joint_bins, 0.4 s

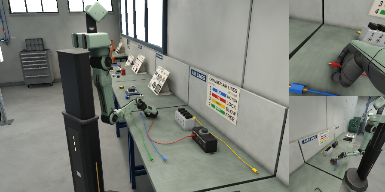R joints -10 0 98 -22 -56 68, 627 63 -2, 33 29 -90, 72 -70 4, 2, tips 23 39 128, 25 68 129, 8 53 84, -14 48 75. Torso joints 725. Base. Camera -817 -1240 848, 68 66 -32, 69 -73 -3

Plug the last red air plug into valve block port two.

128 128 134 129 123 126 0 128 128 128 128 128 128 128 128 125 128 129 126 128 128 128 128
